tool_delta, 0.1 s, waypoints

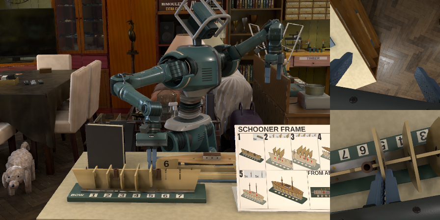R -56 564 1380, -1 94 -34, -100 1 5, 4. L 518 350 1943, 0 100 0, 64 0 77, 110. Base. Camera 667, 0 25 97, 100 2 0

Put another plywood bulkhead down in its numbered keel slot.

R494501515499499500496 L500499500 B500500500
